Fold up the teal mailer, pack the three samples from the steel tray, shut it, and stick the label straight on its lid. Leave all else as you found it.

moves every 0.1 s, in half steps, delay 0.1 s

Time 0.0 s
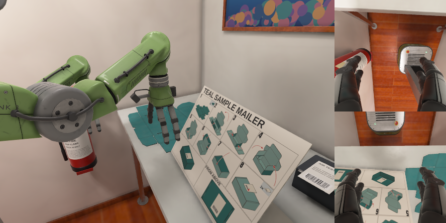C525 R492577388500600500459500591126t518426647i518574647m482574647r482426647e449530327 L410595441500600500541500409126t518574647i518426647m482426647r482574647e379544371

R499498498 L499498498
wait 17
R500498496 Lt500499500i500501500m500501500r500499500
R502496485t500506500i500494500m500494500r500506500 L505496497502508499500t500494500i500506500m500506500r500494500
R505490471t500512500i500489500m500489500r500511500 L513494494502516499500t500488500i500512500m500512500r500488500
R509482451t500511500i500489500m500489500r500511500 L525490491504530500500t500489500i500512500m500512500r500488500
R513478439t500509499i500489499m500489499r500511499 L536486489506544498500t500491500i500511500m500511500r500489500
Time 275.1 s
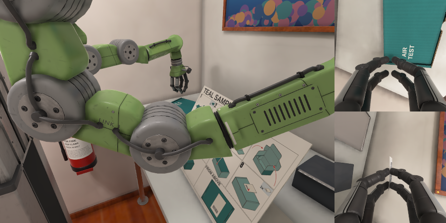C525 R603545365555542572528409532000t518494645i518506645m482504645r482493648e494541319 L514585510510599509429513430004t518510647i518490647m482490647r482510647e455521447

R445502593504494502500
R445500593504494502500m500487495r500525485
R445500593504494502500
R445500593502494501500
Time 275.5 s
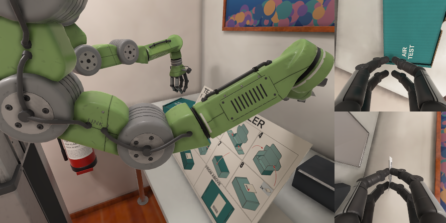C525 R591546386552542575528409532000t518494645i518506645m482504645r482493648e487543324 L514585510510599509429513430004t518510647i518490647m482490647r482510647e455521447

R445500593502494501500
R445502593504494502500
R446500591504494502500
R446500591504496502500
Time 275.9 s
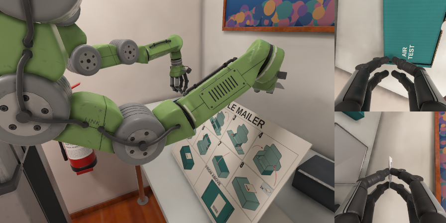C525 R580546407548541577528409531000t518494645i518506645m482504645r482494648e482544329 L514585510510599509429513430004t518510647i518490647m482490647r482510647e455521447

R445500593504496502500
R445500593504494502500
R446500591504494502500t500510495r500525484
R446502591504494502500
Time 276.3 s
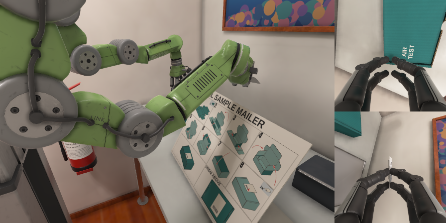C525 R568546427545540580528409531000t518494645i518506645m482504645r482494648e480544334 L514585510510599509429513430004t518510647i518490647m482490647r482510647e455521447

R446500591504494502500
R444500590504494502500
R444500590504496502500
R443504589504496502500
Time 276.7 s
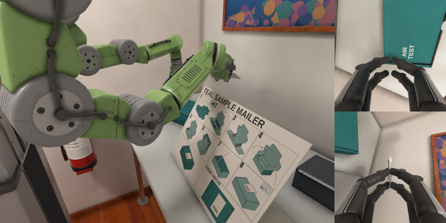C525 R557547448541539582528409530000t518494645i518506645m482505646r482494647e481543341 L514585510510599509429513430004t518510647i518490647m482490647r482510647e455521447

R442510587504494502500
R437524575
R431542560502496501500
R429562539
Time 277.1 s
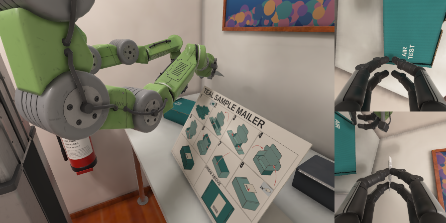C525 R544550468538538584528409529000t518494645i518506645m482505646r482494647e480541350 L514585510510599509429513430004t518510647i518490647m482490647r482510647e455521447

R431574515502498501500
R434584496
R439586487
R450586487
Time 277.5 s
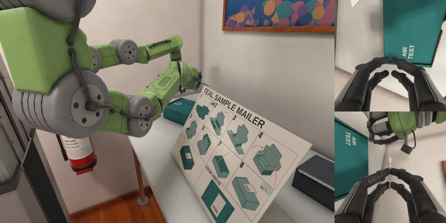C525 R529565473537538585529409529000t518494645i518506645m482505646r482494647e474546349 L513585510510599509429513430004t518510647i518490647m482490647r482510647e455521447

R462580491
R480560496
R494538499
R501516498
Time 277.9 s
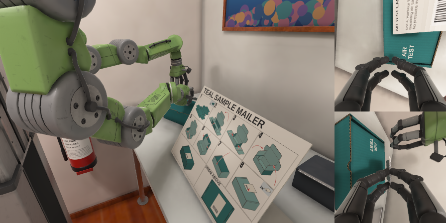C525 R521582471537538585528409529000t518494645i518506645m482505646r482495647e471550346 L513585510510599509429513430004t518510647i518490647m482490647r482510647e455521447

R500504496
hold
hold
hold
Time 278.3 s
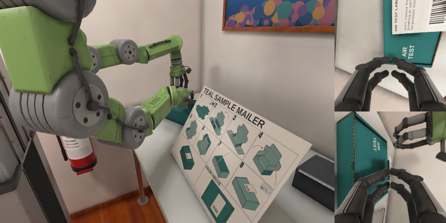C525 R521584471537538585529409529000t518494645i518506645m482505646r482495647e471551346 L514585510510599509429513430004t518510647i518490647m482490647r482510647e455521447

hold
R501506498498504499500
R502516496496506498500
R500522496497506496500
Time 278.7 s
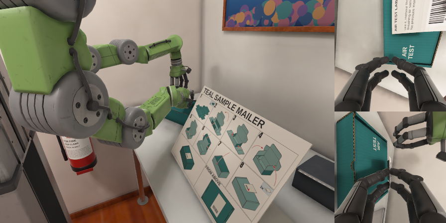C525 R521585471538538584529409529000t518494645i518506645m482505646r482495647e471551347 L514585510510599509429513430004t518510647i518490647m482490647r482510647e455521447

R497526496
R497524496
R497520496
R497512496
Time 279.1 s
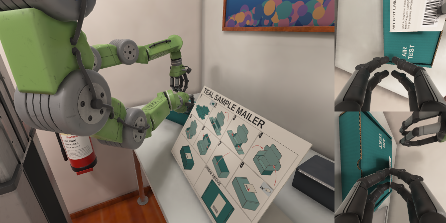C525 R521590471540539583528409529000t518494645i518506645m482505646r482495647e471552348 L513585510510599509429513430004t518510647i518490647m482490647r482510647e455521447

hold
hold
hold
hold
R500498496
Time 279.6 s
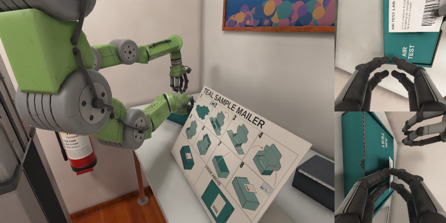C525 R521592471540539583528409529000t518494645i518506645m482505646r482495647e471552348 L514585510510599509429513430004t518510647i518490647m482490647r482510647e455521447

hold
hold
hold
L508500489
R499498497 L521502477
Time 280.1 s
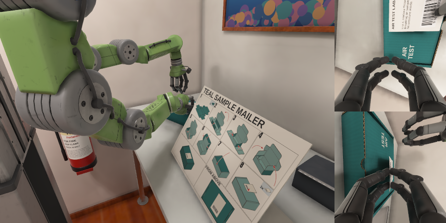C525 R521592471540539583528409529000t518494645i518506645m482505646r482495647e471552347 L514585510510599509429513430004t518510647i518490647m482490647r482510647e455521447

L539504457
L557508440
L568510430503498499500
L571514427e534508475
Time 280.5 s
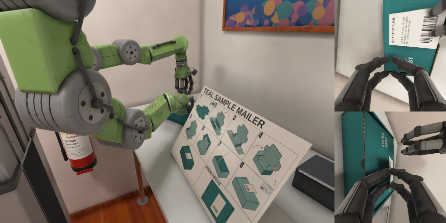C525 R521592471540539583528409529000t518494645i518506645m482505646r482495647e471552347 L522587502510599509429513430004t518510647i518490647m482490647r482510647e458521444

Re503496504 L554528443e530522482
L533540463e521524491
Re501496503 L515540481e511518497
L500534491
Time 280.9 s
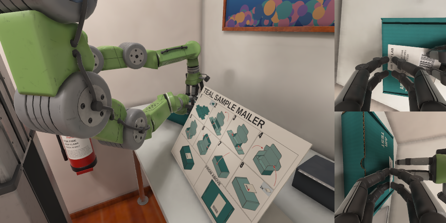C525 R521592471540539583528409529000t518494645i518506645m482505646r482495647e471552347 L534593490509599510430514430004t518510647i518490647m482490647r482510647e464524440

L494524494
L490524493t500501500
L490528490
Ri500485492r500525484 L491532491t500505502r500504502
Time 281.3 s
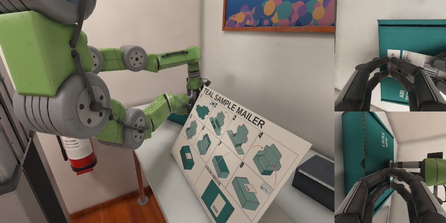C525 R521592471541539583528409529000t518494645i518506646m482506646r482495647e471552348 L534597489511599510430515430001t518507645i518490647m482490647r482508645e464526439

L492532493t500506503
Lt500507504r500506503
Lt500508504r500507503
Lt500509505r500507504
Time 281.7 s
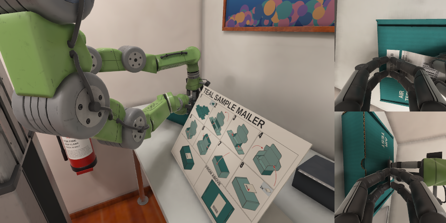C525 R521592471541539583528408529000t518494645i518506646m482506647r482495647e471552348 L534598488511599511430516430001t518506644i518489647m482489647r482507645e464527439

R502500501 Lt500510505r500508504
Lt500511505r500509504
Lr500510505
Lt500513506r500511505
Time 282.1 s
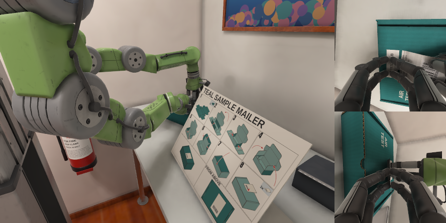C525 R521592471541539583528408529000t518495645i518506646m482506647r482495646e471552348 L534597488512599511430516430001t518506644i518489647m482489647r482507645e464527439

Rt500508497i500487494m500486494r500521488 Lt500514506m500501500r500512505
R501500498t500503499i500494498m500494498r500509496
R499498497t500499500i500501500m500501500r500499500 Lt500515506r500513505
Rt500498500i500502500m500502500r500498500 Lt500516507r500514506
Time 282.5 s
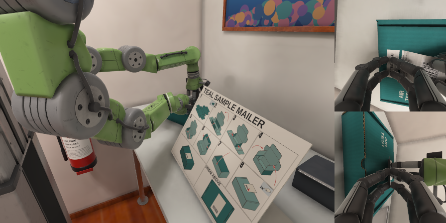C525 R521592471540539583528408529000t518494646i518506646m482506647r482495647e471552348 L534597489512599511430516430001t518507645i518490647m482490647r482507645e464527439

Rt500498500i500503500m500503500r500498500 Lt500517507
Rt500498499i500503500m500503500r500498499 Lr500515506
Rt500496499i500505500m500505500r500496499 Lt500517506r500515505
Rt500488500i500510500m500511500r500488499 Lt500517505r500515505
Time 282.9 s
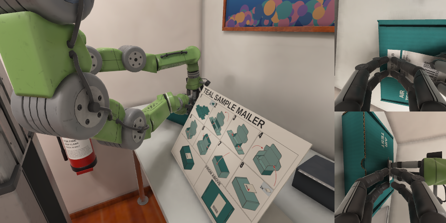C525 R521592471540539583528408529003t518490646i518509646m482509647r482491647e471552348 L534597489512599511430516430003t518508646i518490647m482490647r482508646e464527439

Rt500486501i500510501r500486499 Lt500518505
Rt500486501r500487499 Lr500516505
Rt500490501r500492499
Ri500499500m500499500r500495499 Lt501518505r500516505
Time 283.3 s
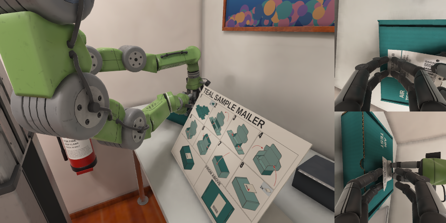C525 R521591471540538583528408529026t518476646i518519647m482519647r482479646e471552348 L534597489512599511430516430004t518509646i518490647m482490647r482509646e464527439

Rt500506499i500492497m500491497r500505498 Lr500516505
Rt500517495i500480492m500480492r500518494 Lr500517505
Rt500527490i500470484m500469484r500530487
Rt500523490i500473485m500472484r500530485
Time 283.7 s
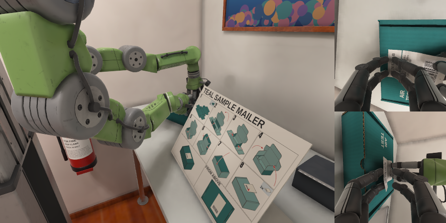C525 R521592471540539583528409529008t518483644i518507642m482507643r482486644e471552348 L534597489512599511430516430005t518510646i518490647m482490647r482510646e464526439

Rt500511496i500489495m500487494r500518492 Lt500514505
Rt500505499i500497500m500494499r500510497 Lr500515505
R497496496t500500501i500501502m500499501r500504500 Lt500513505
R497498496t500498502i500504503m500502502r500500501 Lt500513505
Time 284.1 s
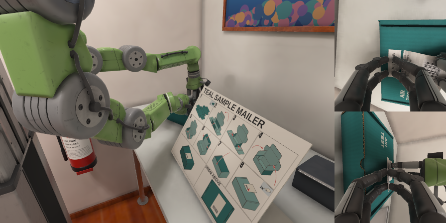C525 R521592471540539583528409529000t518489643i518501640m482503642r482491644e471552348 L534597489511599511430516430006t519512646i518490647m482490647r482511646e464526439

R497498496t500497502i500505503m500503502r500498502 Lt500512505
Rt500496501i500507503m500504501r500497501
R499498497i500507502m500506502r500497500 Lt500512505
R497498496t500498500i500506502r500497500 Lt500512505
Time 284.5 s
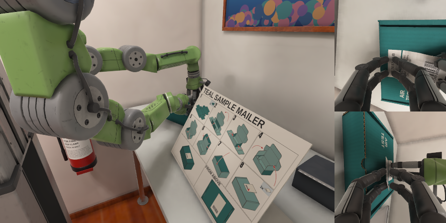C525 R521592470541539583528408529007t518484646i518507644m482506644r482488646e471552347 L534597489512599511430516430005t519511646i518490647m482490647r482511646e464526439

Rt500499500m500505502r500498500 Lt500511505
R496500495i500503501r500499500 Lr500515506
R494498494i500502501r500499500
R494498494t500500499m500502501
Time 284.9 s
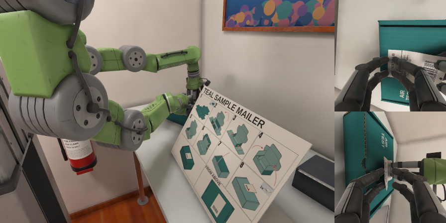C525 R520592470541539583528408529015t518481647i518512645m482511645r482483647e470552347 L534597489512599510430516430005t518511647i518490647m482490647r482511647e464526439

R494498494t500501499 Lt500510504
R492498493i500501500 Lr500515505
R490498493r500501499
R490498493 Lt500509504
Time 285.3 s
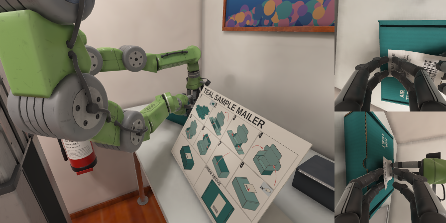C525 R520591469541538583528408529018t518479647i518513646m482513646r482482648e470552346 L534597489511599511430515430005t518511647i518490647m482490647r482511647e464526439

R490498490 Lt500509503
R490498490499500502500
R490498490 Lt500508503
R490500490r500503498
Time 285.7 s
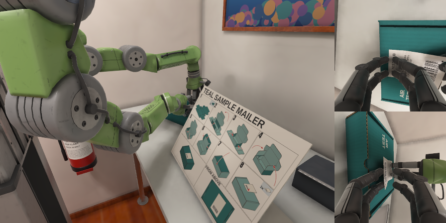C525 R519591468541538583528408529019t518478647i518513646m482513646r482480648e469553345 L534597488511599510430515430006t518511647i518490647m482490647r482511647e464526439

R491500491t500501500r500504498 Lt500507503
R496502491t500499501i500507501m500507501r500501498 Lt500507503r500514505
R497502489 Lt500507503
Rm500506500r500502497 Lt500506503
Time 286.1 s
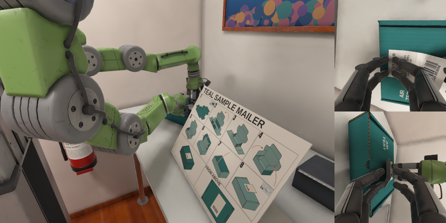C525 R517591467540538583528408529020t518480647i518516646m482515647r482478649e469553344 L534597488511599511430515430006t518511647i518490647m482490647r482511647e464526439

R498502492 Lr500513504
Rr500504497 Lt500506502
Rm500501500r500504497
Rr500504497
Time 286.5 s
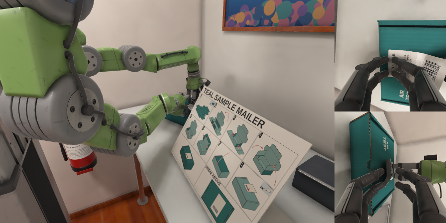C525 R517591467540538583528408529024t518480647i518520647m482519646r482479647e468553343 L534597488511599510430515430005t518510646i518490647m482490647r482511646e464526439

Rr500504497 Lt500506503
hold
hold
Rr500500501
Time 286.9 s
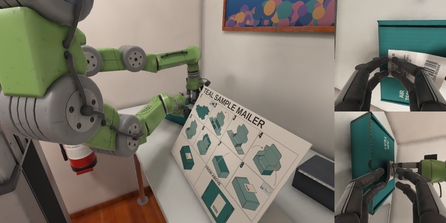C525 R517591466540539583528408529024t518480647i518520647m482520647r482482645e468553343 L534597488511599511430515430004t518510646i518490647m482490647r482510646e464526439

Rr500498502
Lr500515506
hold
hold
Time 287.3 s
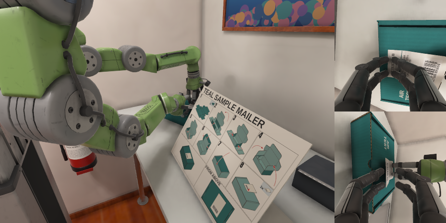C525 R517591466541539583528409529024t518480647i518520647m482520647r482480646e468553342 L534597488511599511430515430004t518509646i518490647m482490647r482510646e464526439

R502502501
R500502500 Lt500507504
R498504499 Lr500516506
R498504499 Lt500508504
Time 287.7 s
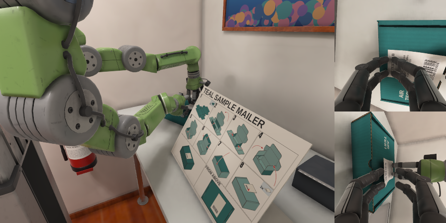C525 R517591466541539583528409529024t518480647i518520647m482520647r482480647e468553342 L534597488511599511430515430004t518509646i518490647m482490647r482510646e464526439

R499502497
R499502497
R498502499
R498502499
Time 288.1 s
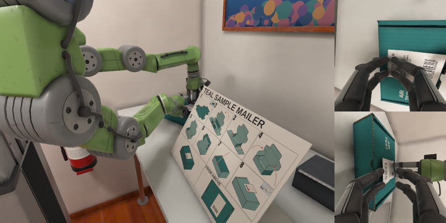C525 R516591465541539583528409529024t518480647i518520647m482520647r482480647e468553341 L534597488511599511430516430004t518509646i518490647m482490647r482510647e464526439

Lr500517505
R500502500 Lt501508503
R500502500
R500504500
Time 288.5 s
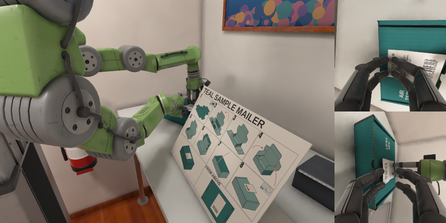C525 R515591464541539583528409529024t518480647i518520647m482520647r482480647e467554340 L534597488511599511430516430004t518509646i518490647m482490647r482510646e464526439

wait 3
Lt500509504
Lr500517506
R504504505
R505506507 Lt501509503
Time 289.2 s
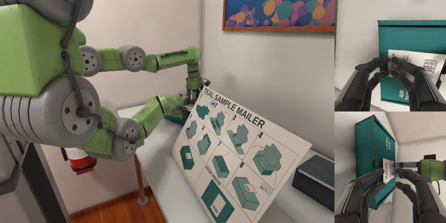C525 R515591464541539583528409529024t518480647i518520647m482520647r482480647e467554340 L534597488511599511430516430004t518510646i518490647m482490647r482510646e464526439

hold
Lr500517505
hold
hold
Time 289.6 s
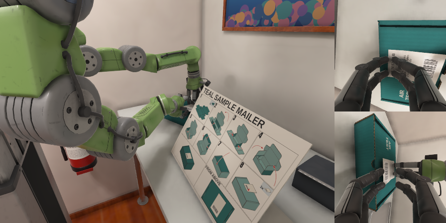C525 R515591464541539583528409529024t518480647i518520647m482520647r482480647e467554341 L534597488511599511430516430005t518510646i518490647m482490647r482510647e464526439

R496498495t500495500i500505500m500505500r500495500 L494524499
R487496486t500490500i500511500m500511500r500489500 L494512499
R471490470t500485500i500516500m500516500r500484500 L487500491t500508503
R458482457t500487500i500514500m500514500r500486500 L476494480t500506503
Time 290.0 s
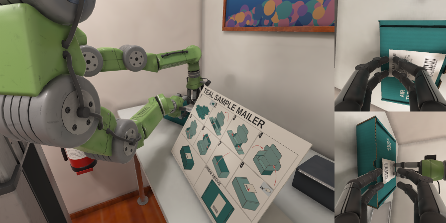C525 R514591463540539583528409529037t518473647i518526647m482526647r482474647e467554339 L534596488510599510430515430008t519513647i518490647m482490647r482513648e464526439

R446472439 L476506478t500502501
R443468428m500505500 L480522482t500496499r500508502
R446466428r500498500 L485534485t500494498r500506502
R451468430 L486538488t500495498r500507502
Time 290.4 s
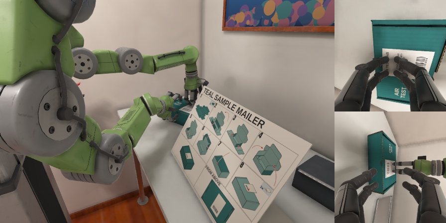C525 R502585449540539583528409529059t518463647i518537647m482537647r482463647e462555325 L531596485511599511430515430008t519513648i518490647m482490647r482514648e460528436

R459472437 L494526494r500509503
R467478448 L498510499
R476484464 L492496493t499502501r500513505
R485490478 L482490483t499502501
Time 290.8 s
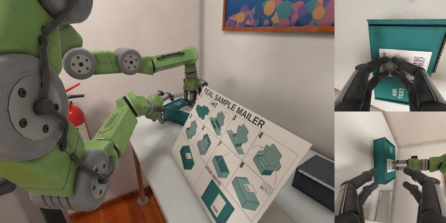C525 R494579436540539583528409530059t518463647i518538647m482538647r482462647e459553309 L530597484510599510430514430004t519509646i518490647m482490647r482511647e460528436

R491494488 L478502481
L482520483t500501500r500506502
L484530487r500505501
L488532489r500507502
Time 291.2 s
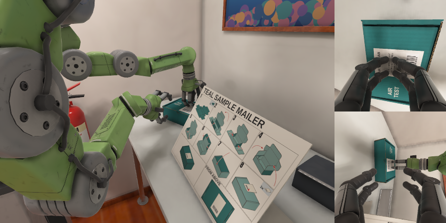C525 R492578434541539583528409529059t518463647i518538647m482538647r482462647e459552306 L527597482511599511430515430005t518510646i518490647m482490647r482511647e456529433

L494520494
L496506498t501504502r500512505
L490494493t501505503
L480486482r500513505
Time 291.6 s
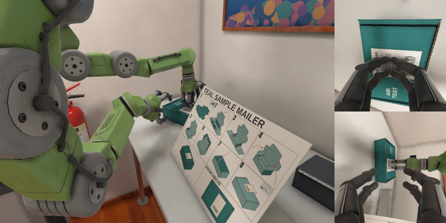C525 R492578434540539583528409529059t518463647i518538647m482538647r482462647e459552306 L526597481510599510430515430004t518509646i518490647m482490647r482509646e456530433

L479500480t500501501
L482518483r500504501
L486530488t500499499r500499499
L490532490r500502501
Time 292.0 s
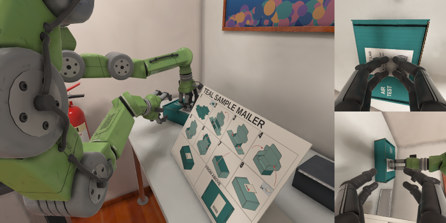C525 R492578434541539583528409529059t518463647i518538647m482538647r482462647e459552306 L523597478511599511430515430005t519510647i518490647m482490647r482511647e452531430

L495520497r500504502
L498504499t500504502
L492492493t499505503r500507504
L482486483r500508503
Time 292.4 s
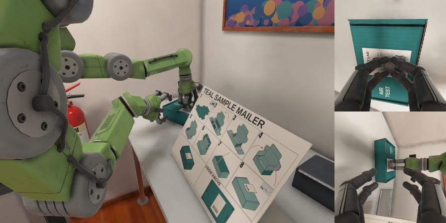C525 R492578434540539583528409529059t518463647i518538647m482538647r482462647e459552306 L523597477510599510430514430003t519509646i518490647m482490647r482509646e452531430

L478498481r500506502
L483516484t500499500r500499500
L488526489r500497499
L490530490t501500500r500499500
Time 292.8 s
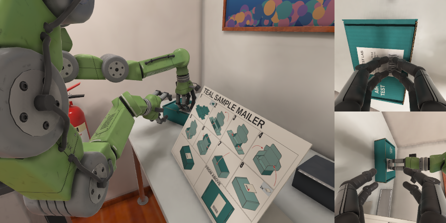C525 R492578434541539583528409529059t518463647i518538647m482538647r482462647e459552306 L519597474511599511430515430004t518509646i518490647m482490647r482511647e448532427

L494530494
Lt501506502
Lt501507502r500505502
Lt501508503
